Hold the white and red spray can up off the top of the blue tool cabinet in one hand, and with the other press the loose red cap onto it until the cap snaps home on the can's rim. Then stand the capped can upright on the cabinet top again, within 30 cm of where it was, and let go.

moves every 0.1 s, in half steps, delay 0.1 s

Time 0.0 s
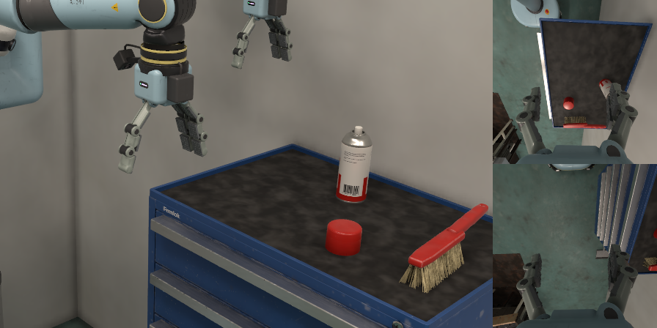C522 R478607516500600500570500571104e404553547 L515598631499600500570500571104e468510687

hold
R498498501 L499500503
L501500506500504500500
L507502515499510498500
R500500500 L511504526499516498500
L514510536498522497500
L520514541498526497500
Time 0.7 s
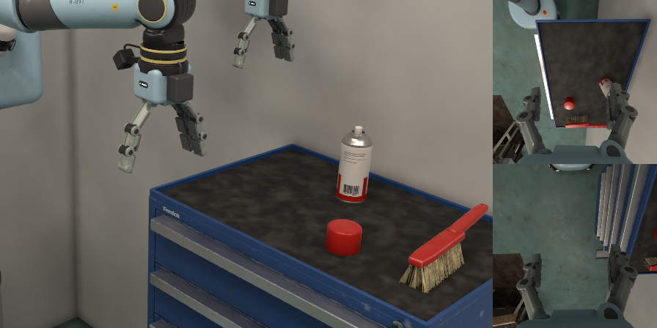C522 R478607516500600501570500571104e404554547 L517599635501600499577500564104e470514695

L523520547499532494500
L526526547498536492500
L528534546499540491500
L527540542500542488500
L528546535499544487500
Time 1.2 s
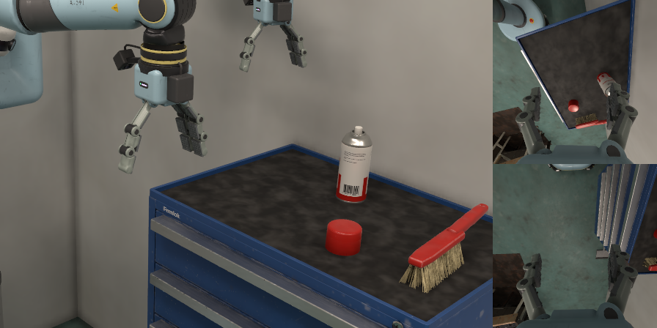C522 R478607516500600500570500571104e404554547 L523606646505600496592497539104e473535713

L527550526501544486500
L528552516502542485500
L526552505501540483500
L524550493501538483500e509634511
L521548485501534483500e505622497
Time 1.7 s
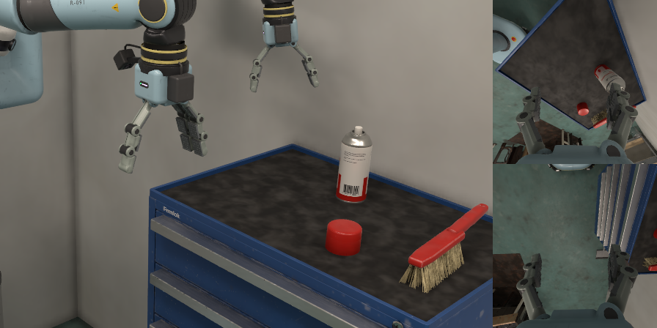C522 R478607516500600500570500571104e404554547 L530618650516598491599485503104e476567721

L518542480501530483500e504604484
L514534473502526485500
L509526472502524487500
L508522474503518489500
L505516478501514490500
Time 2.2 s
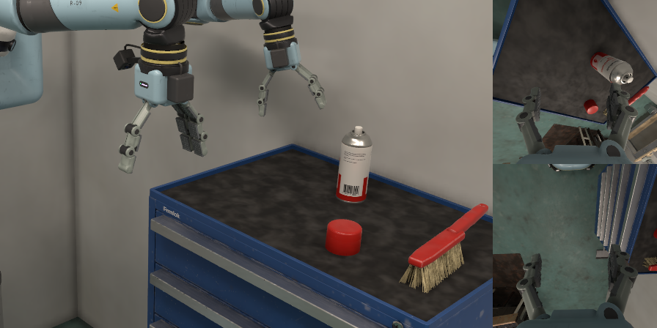C522 R478607516500600500570500571104e404554547 L535627644525596487594473478104e477591716

L502510485500508493500
L500504493501504497500
hold
hold
hold
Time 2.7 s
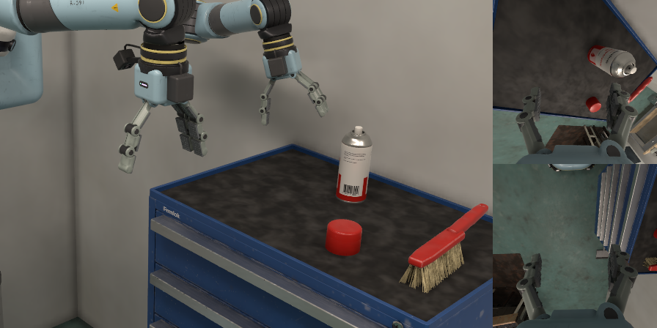C522 R478607516500600500570500572104e404554547 L535630642528595486591469473104e477596714

hold
hold
L497498499
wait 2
R496502498504506500500 L503506493502508496500
R491504493511512498500 L508512481505514492500
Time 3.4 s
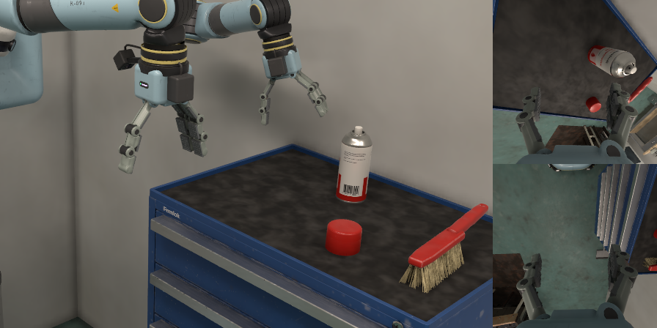C522 R477607516500600501571499571104e404555546 L535630641528595486591469471104e477597713

R488508488517520497500 L513520467505522490500
R486510485521524497500 L517526455508528486500
R486510485524528497500 L519530449512530486500
R485510483524528497500e491550466 L520528444515530486500
R484508484525528499500e486556464 L519526442518530487500
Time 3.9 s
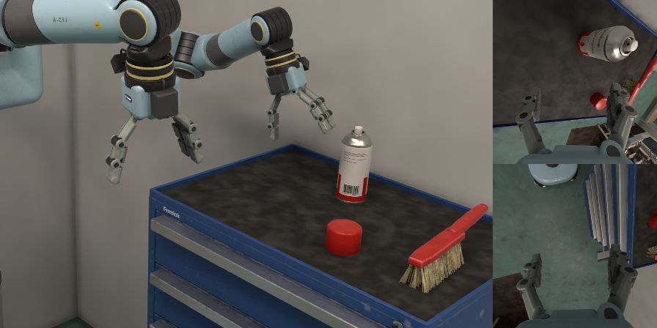C522 R474610512504598519584486553104e402560539 L540636630534593486578463448104e476617695

R481510484525528499500 L518526440520530486500
R481508484525528499500 L514526438521530488500
R479508485526528501500 L513526436521528488500
R479506485526528501500 L514522433522528487500
R480506486525528503500 L513522432522528487500
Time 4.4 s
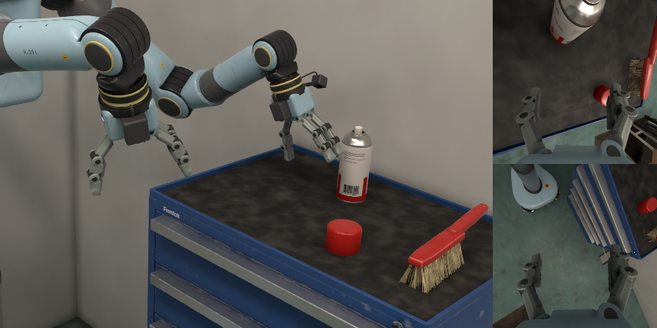C522 R470612508512592538594477526104e398567531 L545643615541591492557468425104e472629668

R481508488524528504500e484520477 L512518430522528487500
R485508495522528505500 L511516428522528487500
R494512506521530508500 L509516429523528488500
R504514514521530511500 L506514429523528488500
R508514521521530511500 L504514430523526488500
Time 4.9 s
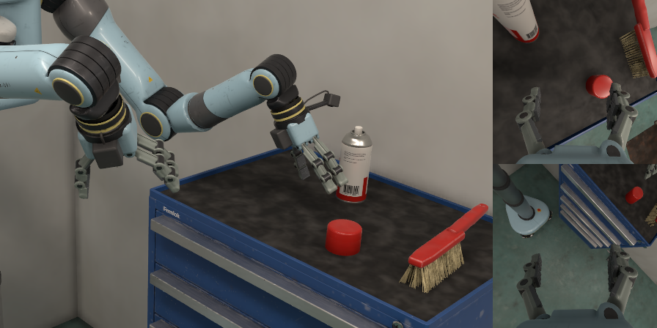C522 R468615507518584551598481496104e395573527 L547648596548588499534481408104e466632644

R509510523521528511500 L504512432525526487500
R508506516521528508500 L502510433523526488500
R506500510520526507500 L502508438522524489500
R501502506516520504500 L502506452515520491500
R499500503512514504500 L501502467512514493500
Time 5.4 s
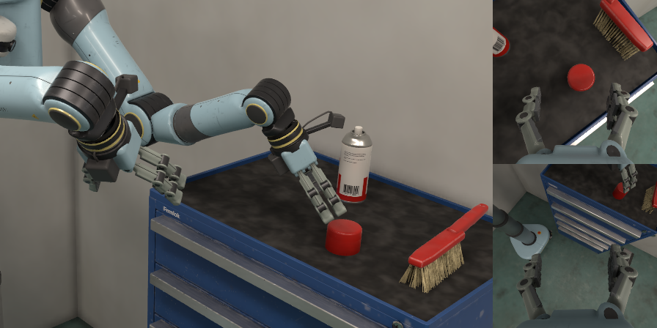C522 R470617511525576560595491471104e393580526 L548651580555583505513498401104e461629628

R499500503 L500502484
R499498503503502501500
hold
hold
hold
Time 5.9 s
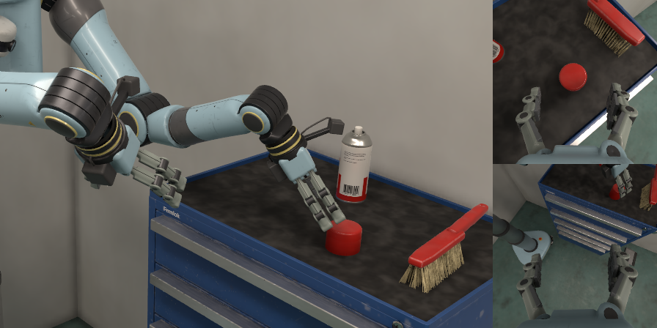C522 R470617511526574562594494468104e393581526 L548651578557582506510500401104e460628626

hold
hold
L502500503
hold
R500498500
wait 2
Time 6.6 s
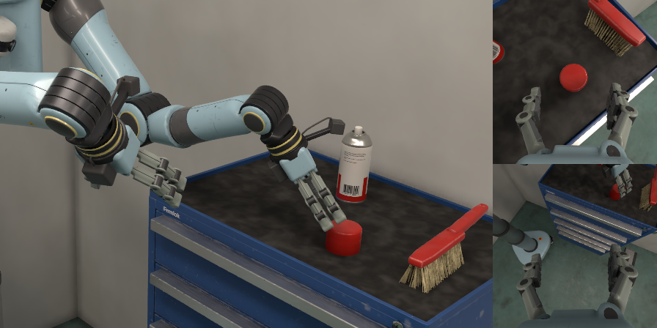C522 R470617511526574562594494468104e393580526 L549651578557582506510500401104e460628626

L507512503
L517526506
L528540509
L533546508500502500484
L528544509
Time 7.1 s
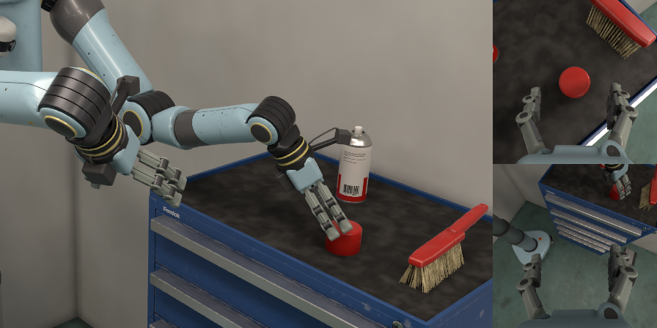C522 R470617511526574562594494468104e393580526 L554659580557582506510501400104e463627627

L523536507499500498500
L517526506
L514520503
L508510502
hold
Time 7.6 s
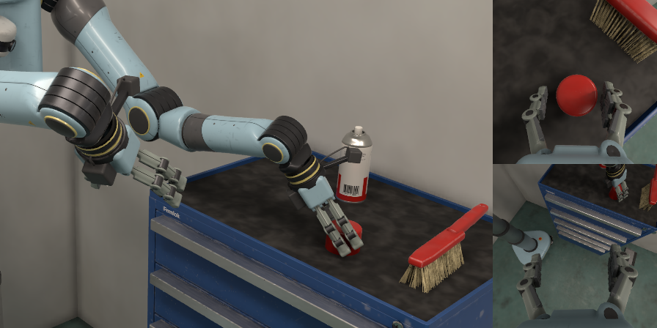C522 R470617511526574562594494468104e393580526 L559666581557582506510500401088e465625628

hold
L498498501500500500460
L498500501500500500460
L500500500500500500460
L500500500500500500460
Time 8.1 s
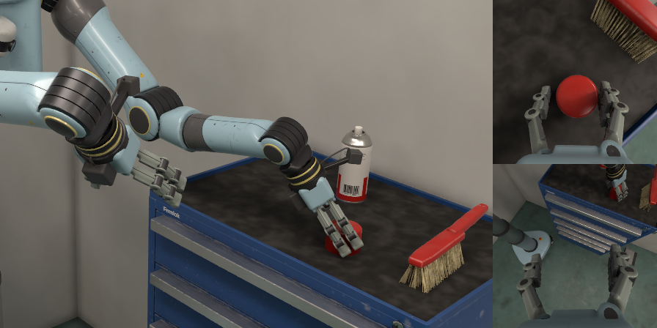C522 R470617511526574562594494468104e393580526 L559666581557582506510500400068e465625628

L500498500500500500460
L498498501500500500490
L498494501500500500490
L498474501500500500490
L496450498498502501500
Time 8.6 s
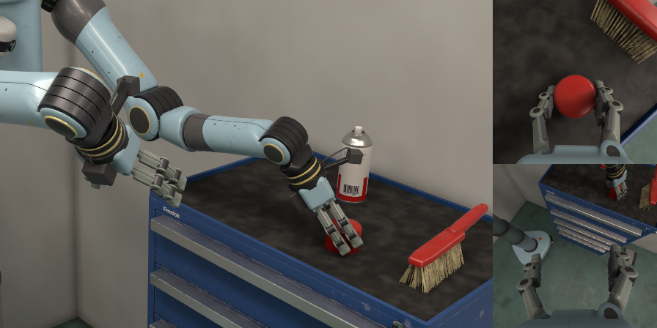C522 R470617511526574562594494468104e393580526 L559664581557582506510500400063e465625628

L480432479490506506500
L465426461479510512500
L450428448474514515500
L441436444472518519500
L432450441472520519500
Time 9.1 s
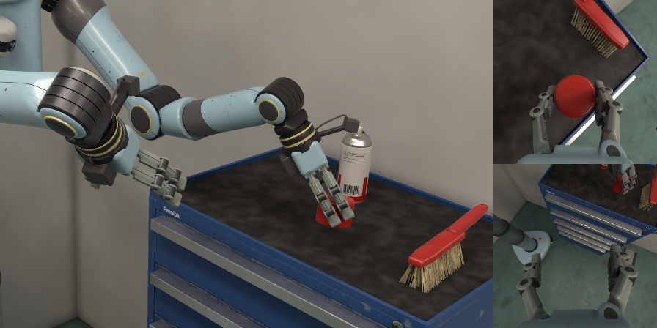C522 R470617511526574562594494468104e393580526 L549647571549586486501484401063e465625628

L427460437470520520500
L420470433470520520500
L418472433470520520500
R501500502505506501500 L414474435470520520500
R503500505509512504500 L411474437470520520500
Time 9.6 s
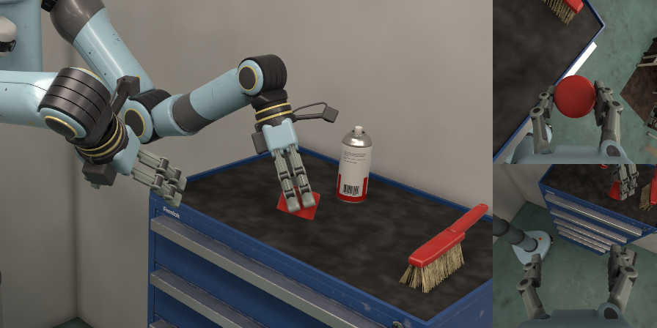C522 R470617511527573562594494467104e393580526 L530638555530585457489459410063e462627627

R505502509516520507500 L410476440470522520500
R507502512519524508500 L409476442472522519500
R509504511522528510500 L410478444472522519500
R509504511524528509500 L410478444470520520500
R511502510525528511500 L409480445471520522500
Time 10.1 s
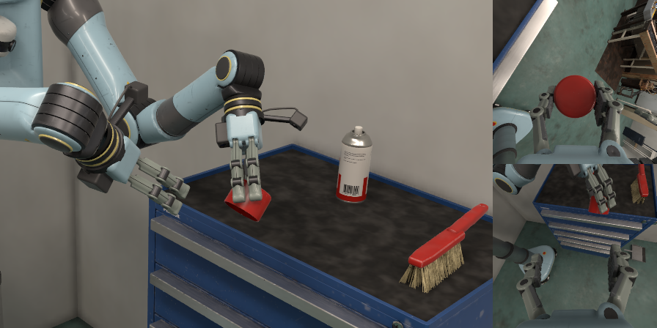C522 R472617514535565567585508448104e391589526 L507632540507575434483436426063e455631625

R511502510524526509500 L407482446471520522500
R511502510524526509500 L409480450473520521500
R508504509522524510500 L414480454475520520500
R509502507519520508500 L430480461479516515500
R506500506512514504500 L449486473484512512500
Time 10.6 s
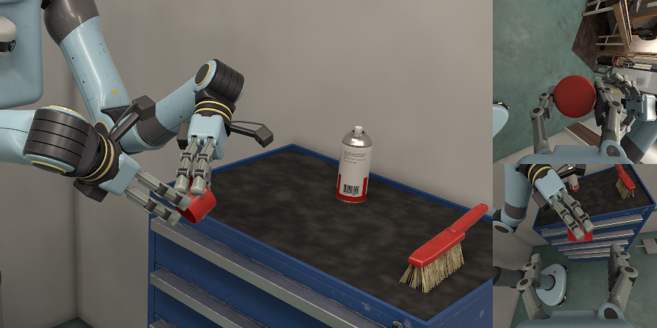C522 R475618516546554571569528434104e389597527 L485627527483557419484418446063e447635622

R502500503 L471492487
R501500502503502501500
L498498501498500501500
hold
hold
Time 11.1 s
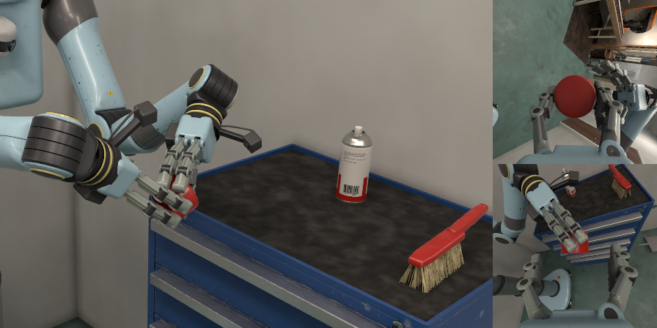C522 R475619516547553571568530433104e389598527 L483626526480554418485416448063e445635621

R498498501
hold
R506506510
R517516525
R527528542499500498484
R534534552
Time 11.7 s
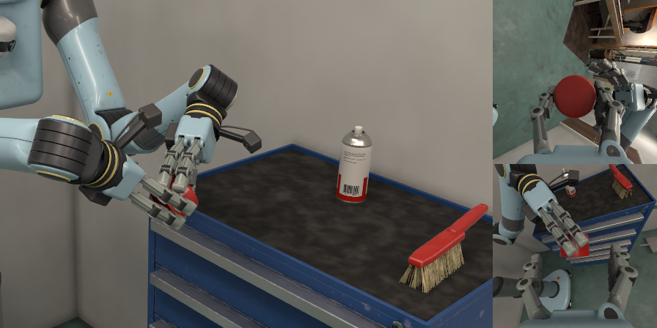C522 R479623522547553571568529433101e390600530 L483627526480554418485416448063e445635621

R532534549
R524524537
R513516522
hold
hold
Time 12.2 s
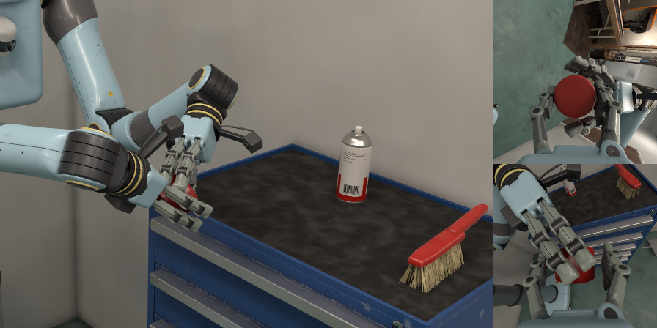C522 R484627528547553570568529433088e393602535 L483626526480554418485416448063e445635621

R500498500
R500500500500500500460
R500500500500500500460
R498498501500500500460
R498498501500500500460
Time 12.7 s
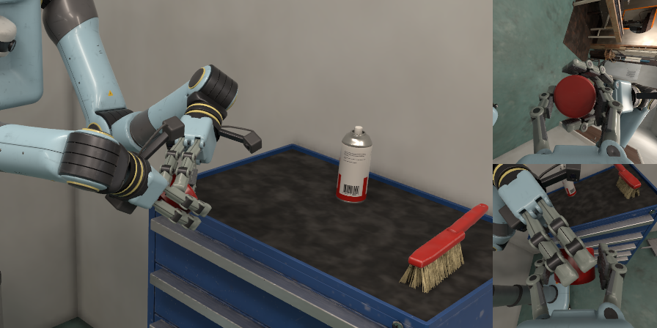C522 R484627528547553571568529433065e393602535 L483626526480554418485416448063e445635621

R498500501500500500460
R500500500500500500490
R500498500500500500490
R500498500500500500490
hold
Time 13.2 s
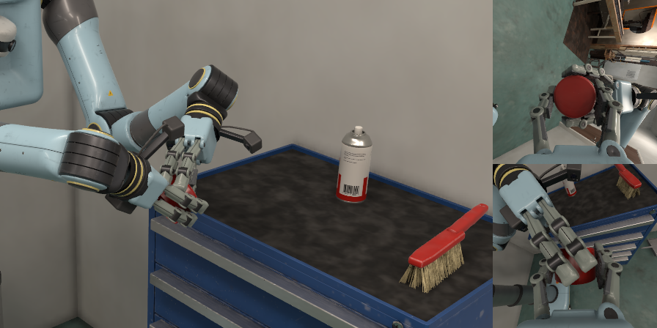C522 R484627528547553571568529433063e393602535 L483626526480554418485416448063e445635621

hold
hold
hold
L498500501500500500520
hold
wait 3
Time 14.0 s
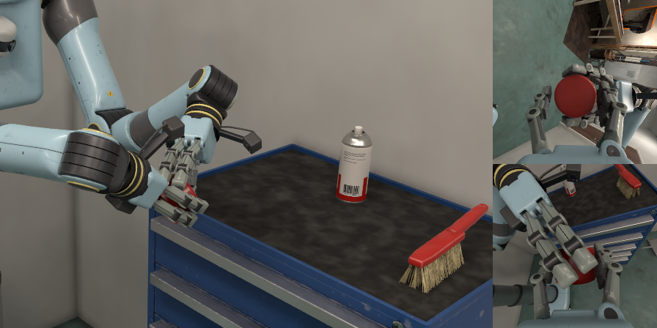C522 R484627528547553571568529433063e393602535 L483627526480554418485416448084e445635621

hold
L502492511
L507480526
L518474550502498499500
L530478569504494495500
L543490579505488490520
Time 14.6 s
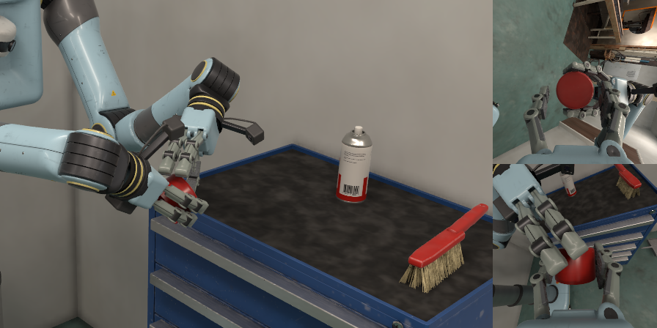C522 R484627528547553571568529433063e393602535 L485623533482555418485416447084e449636627

L554504582508484481500
R498496501501500497500 L557512580508482474500
R497490499504500491500 L556514578509482469500
R496484500510500482500 L554518578509480469500
R493478500516500476500 L555522576510480471500
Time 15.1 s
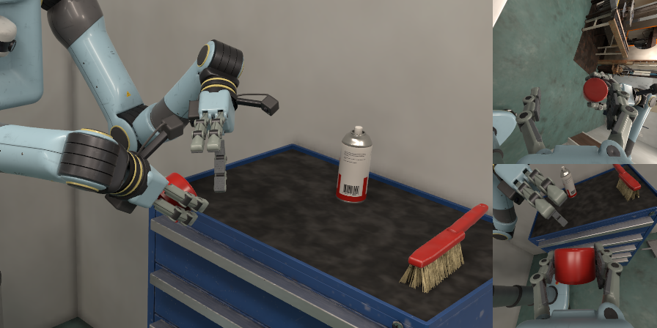C522 R484626528549550572569528433063e391604535 L498624553505561421477424440104e454641645

R491474501519500473500 L555526576510478471500
R491470501519500470500 L558524577512478469500
R490470503521502469500 L555524579512478469500
R489470502520502467500 L553524580512480469500
R488468503520502467500 L550524580512480469500
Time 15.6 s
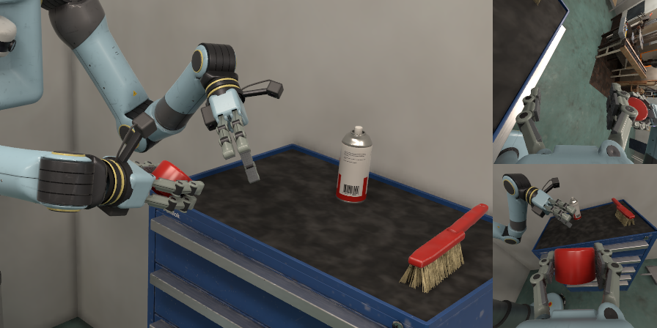C522 R482619529559524577575520437063e386613535 L512630573535563431471437428104e455643665

R488466503520502467500 L550524580512480469500
R485466502521502469500 L548522581512480469500
R483466503521502469500 L549522582513482471500
R481464504521502469500 L548522583514482468500
R481464504520502467500 L548522583514482468500
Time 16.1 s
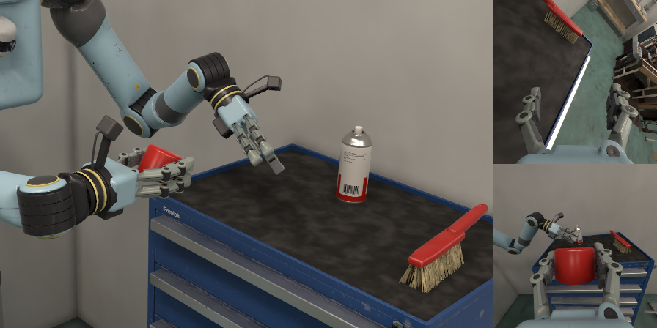C522 R478611529563494577578509438063e381620537 L525636593561557445469453417104e454641687

R479464503520504467500 L544520585514482468500
R479464503519504470500 L544518585514482468500
R480464505519504470500 L545518587515484467500
R480464505519502470500 L545518587515486467500
R481472504517502474500 L545520590516488469500
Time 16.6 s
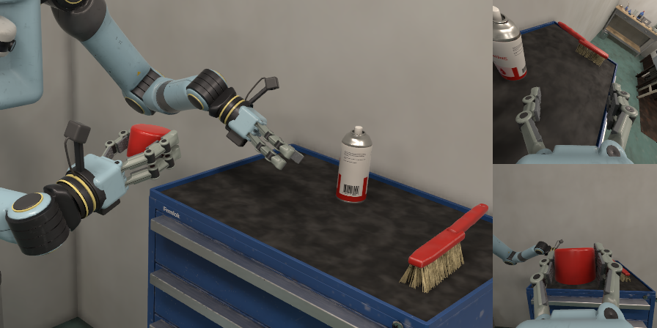C522 R473602530560464572577498436063e379626541 L537641615581543461471472409104e452633707

R485476502512502481500 L545518590518490468500
R489486502507502489500 L545516590518490468500
R494492501504500495500 L545516587517492471500
R498498501 L538514575516494476500
L530510557514494480500
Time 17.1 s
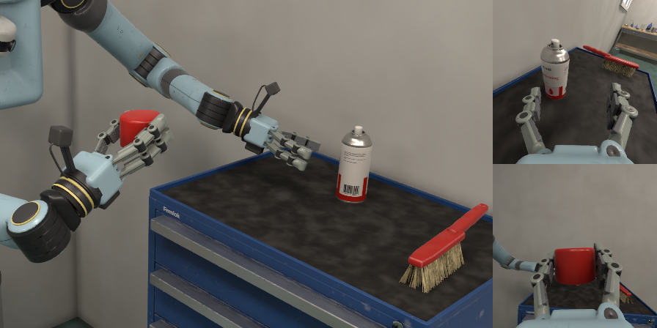C522 R470598530555452568575494435063e378628543 L548646637593525472473493404104e453621720

L517504536509496488500
hold
L500498504
hold
hold
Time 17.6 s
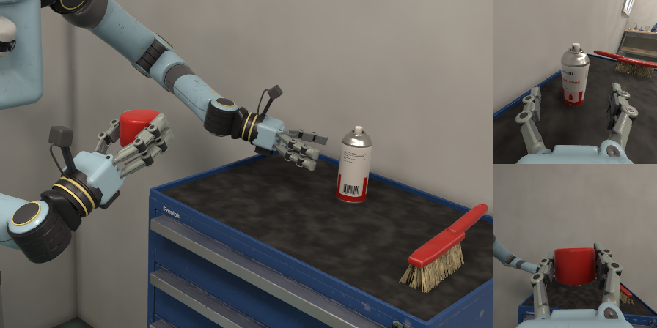C522 R470598530555452568575494435063e378628543 L551647643595519475475500403104e453619721

L517502497
L538506493
L558510488
L569512487500500500484
L564510487
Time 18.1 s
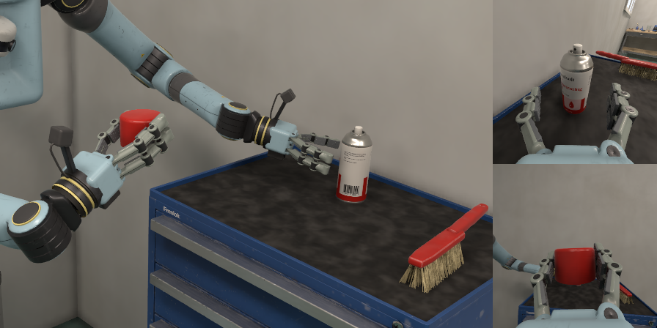C522 R470598530555452568575494435063e378628543 L562649641595519476475500403104e454626713

L555508490
L540506492
L527504495
L515502498
hold
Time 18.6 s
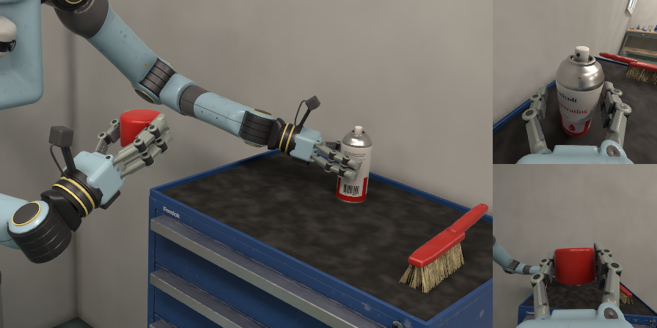C522 R470598530555452568575494435063e378628543 L572650639595519475475500403088e457630704

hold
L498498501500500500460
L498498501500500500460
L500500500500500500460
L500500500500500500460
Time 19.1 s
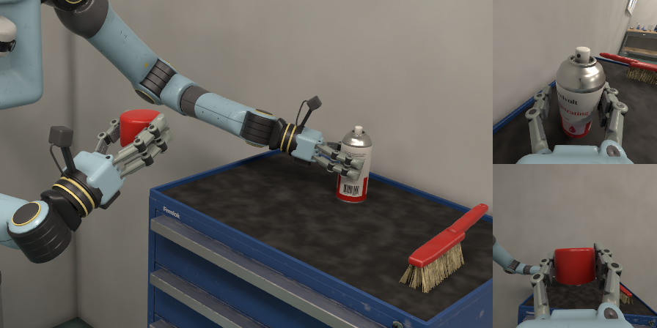C522 R470598530555452568575494435063e378628543 L572650639595519475475500403065e457630704

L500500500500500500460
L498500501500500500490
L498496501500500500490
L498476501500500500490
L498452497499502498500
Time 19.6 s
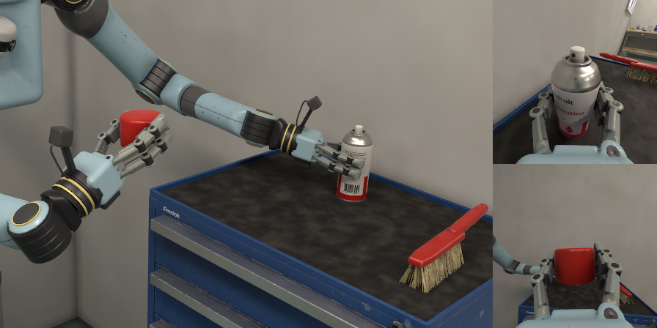C522 R470598530555452568576494435063e378628543 L572649640595519475475500403064e457630705

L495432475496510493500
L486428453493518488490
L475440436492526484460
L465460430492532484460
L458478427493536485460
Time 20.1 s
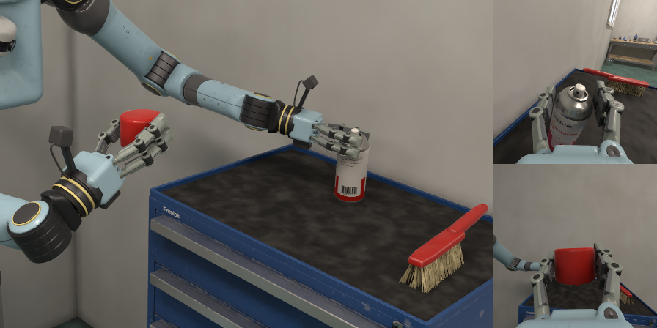C522 R470598530555452568576494435063e378628543 L568634628591508459459498409066e459626707

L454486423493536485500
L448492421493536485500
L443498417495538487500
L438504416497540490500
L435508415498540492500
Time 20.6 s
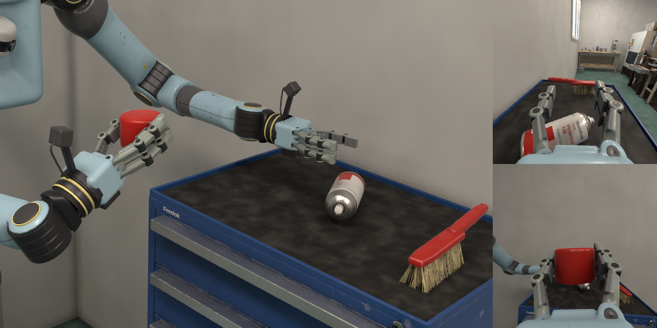C522 R470598530555452568575494435063e378628543 L553633605571496430430501429051e455633702

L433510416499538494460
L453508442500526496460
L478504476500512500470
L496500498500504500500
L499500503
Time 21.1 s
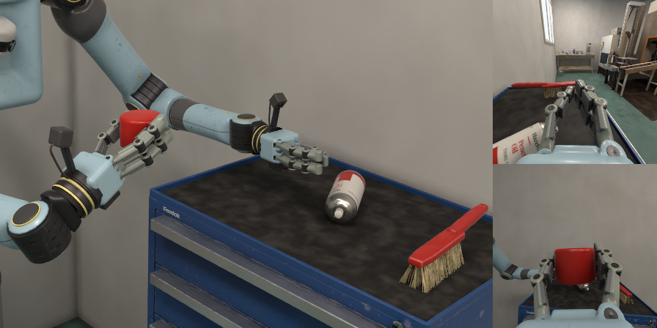C522 R470598530555452568576494435063e378628543 L545634596560493420420502440000e453637696

hold
hold
L508500502497494502540
L517502506494486506540
L527506510489478509540
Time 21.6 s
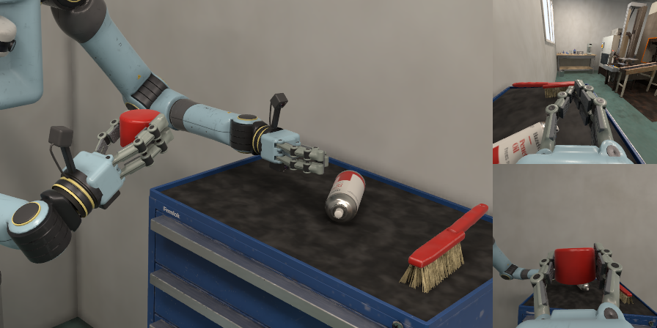C522 R470598530555452568575494435063e378628543 L547634596563493423423500437005e453638695

L532510511487474513540
L537512511486470515540
L538512512489468516540
L538512512490468518540
L535512512490468518540
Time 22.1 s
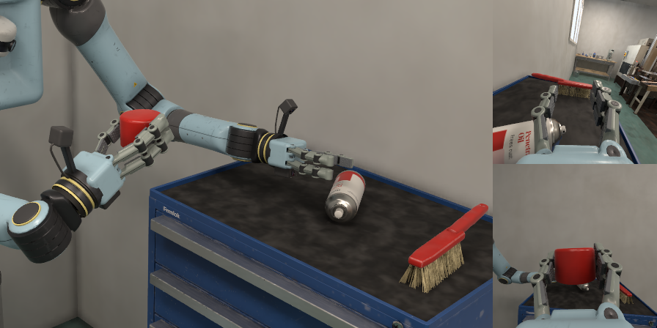C522 R470598530555452568575494435063e378628543 L557638599583495444444481419081e451643686

L534508510488470519530
L533506508489470521500
L532504507492470521500
L529502506493470523500
L526500505493472523500
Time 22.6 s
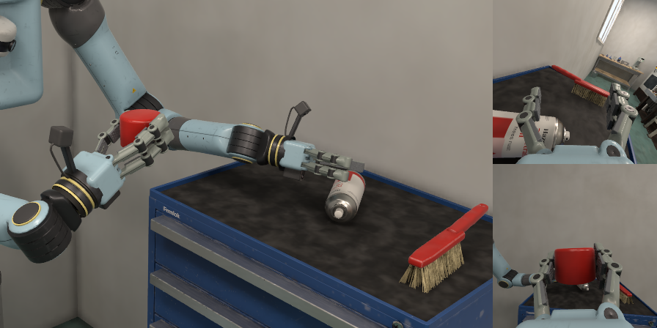C522 R470598530555452568575494435063e378628543 L565639601594507465469468411104e453644674

L524500504492474526500
L521498504493474527500
L517498506494474529500
L515498505494476529500
L513498506494478529500
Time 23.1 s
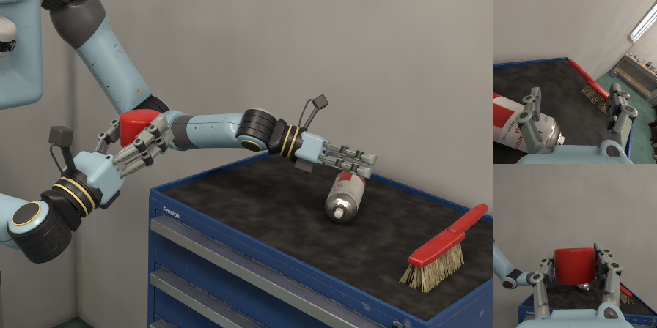C522 R470598530555452568575494435063e378628543 L570639602595528486499458409104e458641662

L511498507494478529500
L507500508494478529500
L504500507495480531500
L501500506493480532500
L500500507492480530500
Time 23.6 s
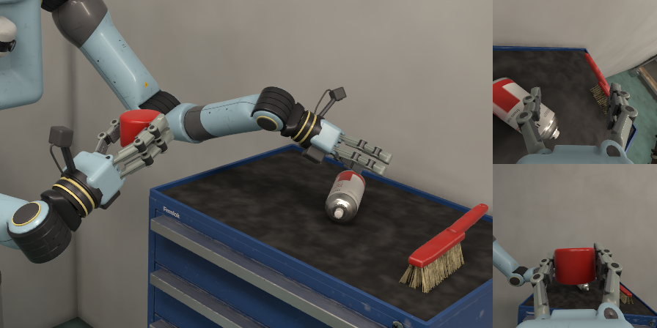C522 R470598530555452568575494435063e378628543 L573640604585552500527457414104e465635652

L497502507492480530500
L494502506493482532500
L492504507493482532500
L489504509493480532500
L487506510493480532500
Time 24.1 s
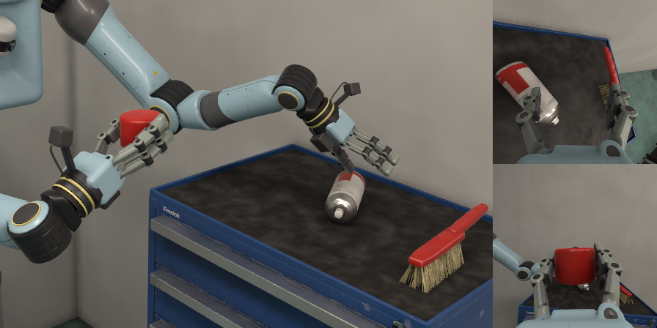C522 R470598530555452568575494435063e378628543 L571641606567574509552463423104e473626645

L486504508493482532500
L483506510493482532500
L482508513495480531500
L479510515496480533500
L477510516496480533500
